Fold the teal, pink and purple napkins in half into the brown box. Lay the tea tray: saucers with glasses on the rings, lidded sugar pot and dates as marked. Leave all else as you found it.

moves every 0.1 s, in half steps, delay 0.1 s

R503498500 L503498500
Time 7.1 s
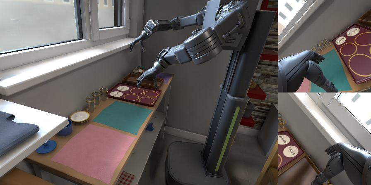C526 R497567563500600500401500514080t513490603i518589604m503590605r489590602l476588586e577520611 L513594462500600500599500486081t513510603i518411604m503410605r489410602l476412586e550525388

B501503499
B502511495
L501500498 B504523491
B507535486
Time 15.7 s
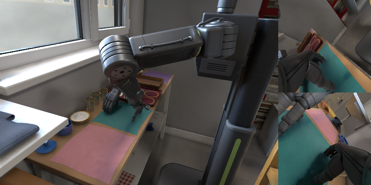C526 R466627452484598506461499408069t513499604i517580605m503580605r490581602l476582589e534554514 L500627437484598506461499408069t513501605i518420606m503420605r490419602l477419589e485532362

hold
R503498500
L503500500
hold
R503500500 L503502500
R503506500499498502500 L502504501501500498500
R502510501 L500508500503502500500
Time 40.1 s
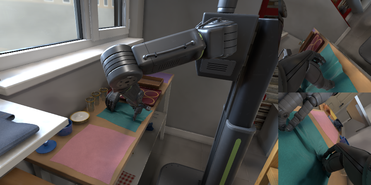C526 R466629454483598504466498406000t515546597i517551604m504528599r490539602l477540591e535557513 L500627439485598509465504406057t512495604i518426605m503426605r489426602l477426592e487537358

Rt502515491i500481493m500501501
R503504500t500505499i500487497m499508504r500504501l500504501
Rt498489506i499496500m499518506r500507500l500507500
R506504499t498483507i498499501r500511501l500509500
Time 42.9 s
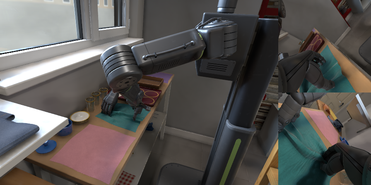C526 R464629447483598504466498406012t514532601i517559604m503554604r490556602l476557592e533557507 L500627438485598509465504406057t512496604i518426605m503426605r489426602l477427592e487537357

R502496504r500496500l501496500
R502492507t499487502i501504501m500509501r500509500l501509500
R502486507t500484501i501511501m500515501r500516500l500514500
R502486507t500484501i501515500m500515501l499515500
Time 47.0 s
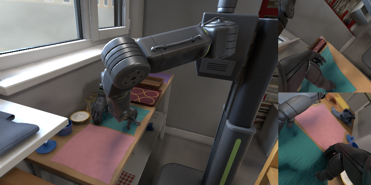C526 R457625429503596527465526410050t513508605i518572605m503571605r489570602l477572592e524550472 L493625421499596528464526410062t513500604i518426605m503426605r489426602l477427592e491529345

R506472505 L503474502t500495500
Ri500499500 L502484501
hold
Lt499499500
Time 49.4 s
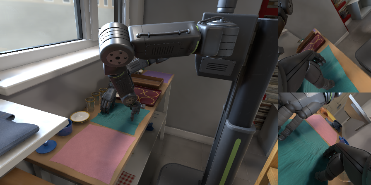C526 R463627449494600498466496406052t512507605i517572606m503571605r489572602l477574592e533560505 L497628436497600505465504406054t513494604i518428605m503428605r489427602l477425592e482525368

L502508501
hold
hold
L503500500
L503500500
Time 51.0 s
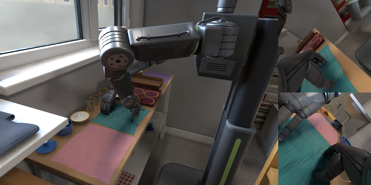C526 R463629449494600498466496406052t512506604i517572606m503571605r489572602l477574592e533560504 L497629436496600505465504406054t512494604i518428605m503428605r489427602l477425592e483527368

hold
L500508500t501498501
R500508503
R500506503t501501500
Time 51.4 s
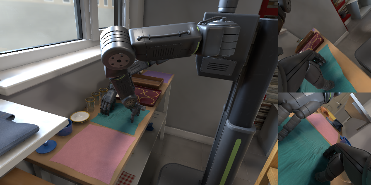C526 R463629449494600499466497406053t512506604i517572606m503571605r489572602l477574592e533560503 L498629436496600505465503406055t511495604i518428605m503428605r489427602l477425592e482527369

L498506499t502497500
hold
R503506502 L500506500501500498500
hold
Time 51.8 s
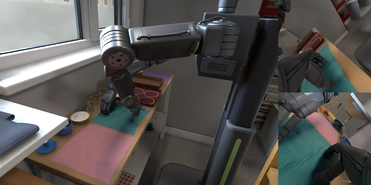C526 R463629449494600499466497406053t513506604i517572606m503571605r489572602l477574592e533560503 L497629436496600504465503406054t512494604i518428605m503428605r489427602l477425592e482527369

Rt500502501 Lt502497501
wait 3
Lt502496500
R502508501500500500500 L500506500500500500500
R502506501
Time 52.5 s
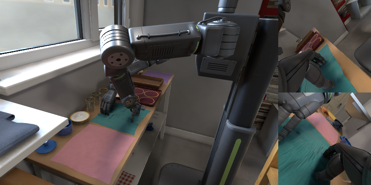C526 R463629449494600499466497406052t512507605i517572606m503571605r489572602l477574592e533560503 L497629436496600504465502406054t512494605i518428605m503428605r489427602l477425592e482526370

Lt503496500
Rm500499500r500499500 L502506501500500500500
Rt500508500i500496500m500497500r500495500l500494500
R503506502t501515499i500493500m500496500 Lt502496501
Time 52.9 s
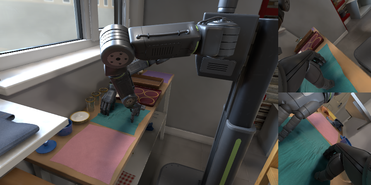C526 R463629449494600500466498406052t513506605i517572606m503571605r489571602l477574592e533560503 L497629436496600503465501406054t512494604i518428605m503428605r489427602l477425592e482526371

Rt501518498i500491499m500495499r500496500
Rt500514498i500495499r500496500l500497499
Rt500511499m500496500r500495500l500495500 Lt503495500
Rt500508499i500499500r500494500l500495500 Lt501493500i500504500m500501500r500505500l500504500
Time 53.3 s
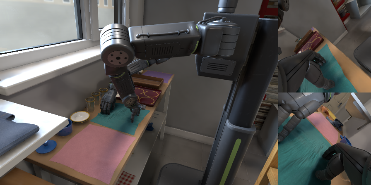C526 R463629450494600500466498406040t513512604i517563605m503565605r489565602l477565592e533560503 L497629436495600502465501406055t512495605i518428605m503428605r489427602l477425592e482526371

Rt500506500l500496500 Lt501486499i500508500m501504500r500507500l500506500
Rt500505500i500500501r500497500 Lt502477497i500512499m501506499l500505500
R501506498t501511499i500498500m500498500r500498500l500498500 Lt502475496i500512499m500507499r500504500l500504500
R501506498500500500500t501520497i500493499m500495499 Lt502474495i500512498m500507499r500505500l500505500
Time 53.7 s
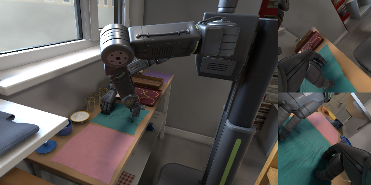C526 R463629449494600500466498406040t512510604i517563605m503563605r489560602l477562592e533560503 L497629436495600502465501406043t512490604i518436605m504432604r489433602l477432592e482526371

Rt502528494i500489498m500494499r500499500 L500504503500500500500t502478495i500510499m500508500r500507500l500507500
Rt502528494i500490498m500494499r500498500l500498500 L500504500t502486496i500510498m500509499r500508500l500508500
R502506497t502521494i500492498m500494499r500495500l500496500 L500504497t501492498i500510498m500508499r500508500l500508500
Rt501510497i500492498m500493499r500494500l500494500 Lt500494499i499511498m500507499r500507500l500507500
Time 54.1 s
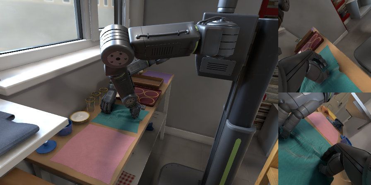C526 R463629449494600500466498406007t514535600i517554604m503557604r489558602l477560592e533560503 L497629436496600503465501406007t514463599i518446603m504443603r489442602l477440592e482526371

Ri500492499m500494499r500494500l500494500 L501504498m500505500r500506500l500505500
Rt500506498i500492498m500495499r500495500l500495500 Lt500496499i500508499m500504500r500505500l500504500
R503504502t500507498i500491498m500496500r500496500l501496500 Lt501494498i500509498m500504500r500504500l500504500
Ri500491498m500496500r500496500l501496500 Li500510497m500505499r500504500l500504500
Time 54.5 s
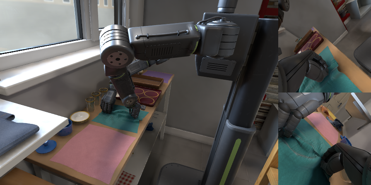C526 R463629449494600500466498406000t514538600i517551604m503550603r489551602l476553592e533560503 L498629436496600503465501406000t514461599i517450604m504448603r489449602l477447592e482526371

Rt501508497i500490498 Lt501493497l500504500
Rt501509496i500489497m501496499r500497500l500497500 Lt501492497i500511497m500505499r500503500
Rt500510496m501496499l500497500 Lm500505499
Ri499488497m500496499r500498500 Lr500502500l500501500
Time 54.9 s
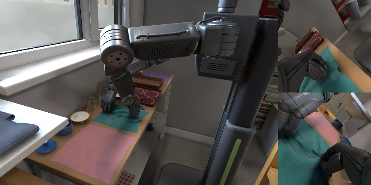C526 R463629449494600500465498406000t515538600i518551605m504547604r489547603l477548592e533560503 L497629437496600503465501406000t514461600i518451605m503450604r489453602l477451592e482526371

Rt500511495i499488496 Lt501490496i499512496m500506499r500502500l500502500
Rt500512495i499487496m500495499r500498500l500499500 Li499512496r500502500
Rr500498500l500498500 Li499513495r500502500l500502500
Lt501489495m501506498r500502500l500502500
Rt501513494i500486495m500495498r500498500l500498500 Li499514495
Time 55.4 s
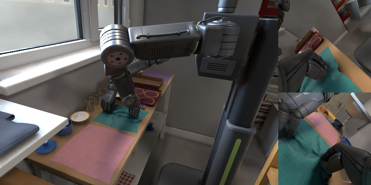C526 R463629449494600499466497406000t515538601i517550605m503546605r489544603l477546592e533560503 L498629437496600503465501406000t514461601i517451605m503452605r489456602l477454592e482526371

Lt501488495
R504504505 L498504496i500514495m500504498r500501500l500501499
R505500504t500513494 L497498498m500503499r500502500l500502500
R506494505i498486495m501496498 L500492497i500512495m500504499
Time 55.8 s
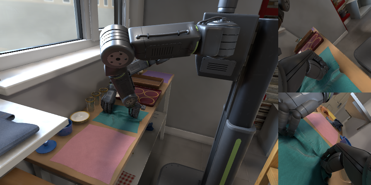C526 R463629449494600499465498406000t515539601i519550605m503545604r489543603l477544592e533560503 L497629436496600503465501406000t513458600i517453605m504455603r489457602l477456592e482526371

R505488506t500513494r500499500l500499500 L502486497t502491495i499513495
R504482505i498486495m501496498 L501480498
R505476504t501514493m500496498 L501478498t502490495r500501500l500501499
R504476501 L501478498
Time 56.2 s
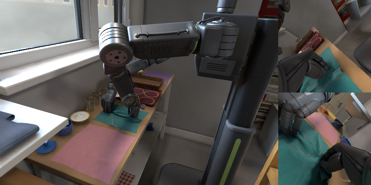C526 R463627449494600500466498406000t514539601i517549606m504544604r489542603l477543592e533559505 L497627436496600503465501406000t513458600i518454605m504456604r489459602l477457592e482524370

R503478502i500485494 L501478498t500508504i499502500m500500501r500503500l500503500
R503484502 Lt500506504i499504500m500502501
Lm500502501r500498500l500498500
Rm501496498r500499500 Li500504499m500499500
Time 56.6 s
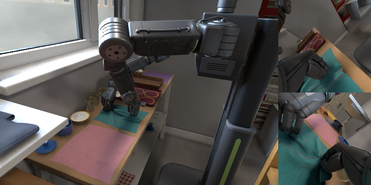C526 R463624450494600500466498406000t515539601i518549606m503544604r489542603l477543592e533558506 L497624436496600502465501406000t513463603i518455606m504457605r489461602l476459592e482521370

Lt500498499i500505498m500501499
Lt500498499l500499500
Lm500501500
Lt501500500i500502499m500499500r500499500l500499500
Lt500503501i500499500m500497501r500496500l500496500
Lt500505501i500498500m500496500r500495500l500495500
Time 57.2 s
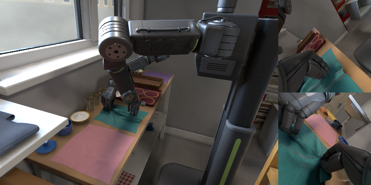C526 R463624450494600500466498406000t515539601i518549606m504544604r489541603l477543592e533558507 L497624436496600502465501406000t513464603i518456606m504457605r489457602l477456592e482521370

Lt500505501i500497500m500496500r500495500l500495500
Lt500505501i500496500m500496500r500495500l500495500
Lt500503500
hold
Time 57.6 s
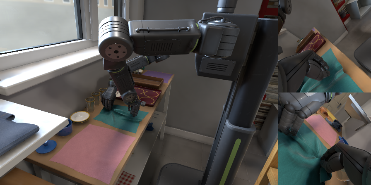C526 R463624450494600500466498406000t515539601i518549606m504544604r489541603l477543592e533558507 L497624436496600502465501406006t512470605i518452605m504451605r489450602l477449592e482521370

Lt500502500i500498500m500498500r500499500l500499500
L501500498t500503500i500497500m500497500r500498500l500498500
hold
hold
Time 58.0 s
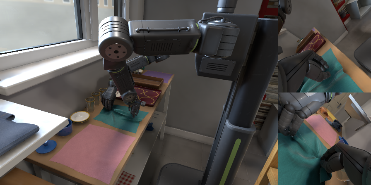C526 R463624450494600500466498406000t515539601i518549606m504544604r489541603l477543592e533558507 L497624435496600502465501406012t512473604i518448605m504448605r489448602l476447592e482521370

Lt500502500i500498500m500498500r500498500l500497500
L503498500t500503500i500497500m500497500r500497500
Lm500498500
hold
Lt500502500i500498500m500498500r500498500l500498500
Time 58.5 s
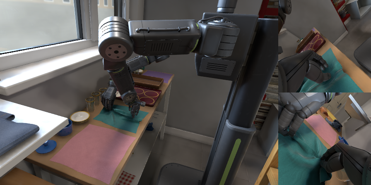C526 R463624450494600500466498406000t515539601i518549606m504544604r489541603l477543592e533558507 L497624435496600502465501406018t512476604i518445605m504446605r489445602l476444592e482521370

L501498498t500503500i500498500m500497500r500497500l500497500
hold
hold
Lt501502500i500498500m500498500r500498500l501498500
Lt501503500i500497500m500498500r500498500l501497500
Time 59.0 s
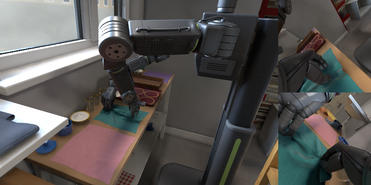C526 R463624450494600500466498406000t515539601i518549606m504544604r489541603l477543592e533558507 L497624435496600502465501406023t512479604i518443605m504443605r489442602l477441592e482521370

L503500500m500498500
Ll500499500
Lt500502500i499498500m500498500r500498500l500498500
Lt500503500i499497500m500497500r500497500l500497500
L501498498t500502500
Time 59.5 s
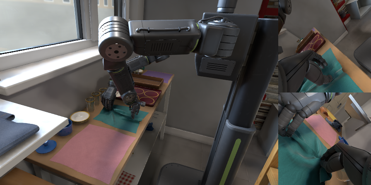C526 R463624450494600500466498406000t515539601i518549606m504544604r489541603l477543592e533558507 L497624435496600502465501406032t513483604i517439606m503439605r489438602l477437592e482521369

Li500499500
Lt500502500i500498500m500498500r500498500l500498500
Lt500503500i500497500m500498500r500497500l500497500
Lm500498500l500498500
hold
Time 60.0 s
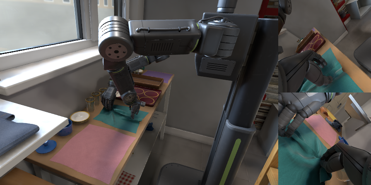C526 R463624450494600500466498406000t515539601i518549606m504544604r489541603l477543592e533558507 L497624435496600502465501406037t513485604i517436606m503436605r489435602l477434592e482521369

Lt500502500i500498500m500498500r500498500l500498500
L501500498t500503500i500498500m500497500r501498500l500497500
Ll500498500
Lr500499500
Lt500501500i500499500m500499500r500498500l500499500
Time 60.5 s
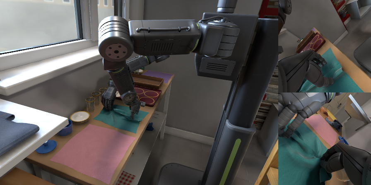C526 R463624450494600500466498406000t515539601i518549606m504544604r489541603l477543592e533558507 L497624435496600502465501406043t512488604i517433606m503433605r490433602l477431592e482521369

L502504501
L502510501
L502516501
L503518500
L503518500
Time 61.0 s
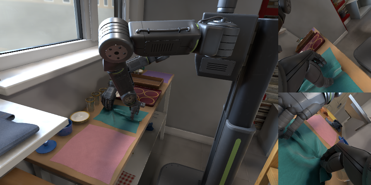C526 R463624450494600500466498406000t515539601i518549606m504544604r489541603l477543592e533558507 L497626435496600502465501406044t512489604i517433606m503432605r490432602l477430592e482523369

L503514500
hold
hold
L503502500
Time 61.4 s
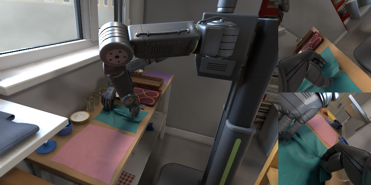C526 R463624450494600500466498406000t515539601i518549606m504544604r489541603l477543592e533558507 L497628435496600502465501406044t512489604i517433606m503432605r490432602l477430592e482525369

hold
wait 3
L502500501
L502504501
L502506501
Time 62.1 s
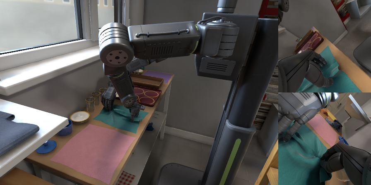C526 R463624450494600500466498406000t515539601i518549606m504544604r489541603l477543592e533558507 L497628434496600502465501406044t512489604i517433606m503432605r490432602l477430592e482525369

L502506501
L502506501
Lt500497500i500503500m500503500r500503500l500503500
Lt500495500i500505500m500505500r500505500l500505500
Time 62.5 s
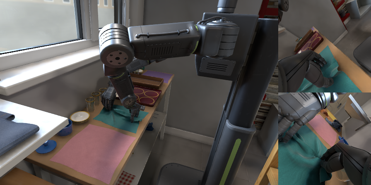C526 R463624450494600500466498406000t515539601i518549606m504544604r489541603l477543592e533558506 L497629435496600503465501406044t512489604i517433605m503433605r490432602l477431592e482525370

Lm500505500r500505500l500505500
Lm500505500r500505500l500505500
L501504498i500505500m500505500r500506500l500505500
Li500506500m500505500r500506500l500505500
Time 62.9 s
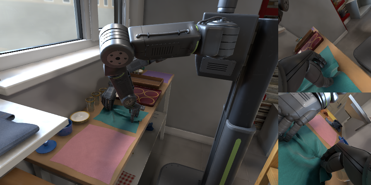C526 R463624450494600500466498406000t515539601i518549606m504544604r489541603l477543592e533558506 L497629435496600503465501406040t512489604i517434606m503439605r490438602l477437592e482525370

Lt501500500m500505500r500506500l500505500
Lm500505500r500506500l500505500
L501504498500500500500i500501500m500505500r500506500l500505500
Lm500505500r500506500l500505500
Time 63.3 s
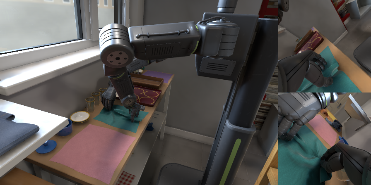C526 R463624450494600500466498406000t515539601i518549606m504544604r489541603l477543592e533558506 L497629435496600503465501406035t512488604i517435606m503445605r490446603l477443592e482526369

Lm500505500r500506500l500505500
Lm500505500r500506500l500505500
Lt500501500m500505500r500506500l500505500
Lm500505499r500506499l500505500
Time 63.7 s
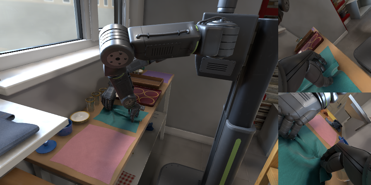C526 R463624450494600500466498406000t515539601i518549606m504544604r489541603l477543592e533558506 L497629435496600503465502406032t512487604i517434606m503452606r490454603l477450592e482526369

L501506498m500506499r500506499l500505500
Lm500505500r500506500l500505500
L501504498m500504500l500505500
Lm500504500l501505500
